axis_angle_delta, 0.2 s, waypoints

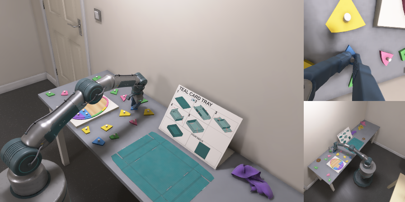R 794 -154 771, 20 24 -95, 59 74 31, 11. Base. Camera -430 -756 1768, 76 29 -57, 39 -92 5

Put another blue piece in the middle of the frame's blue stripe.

position: 0.0 0.0 0.4; rotation: 0.89 -0.45 0.03 0.3; gripper: 0.8
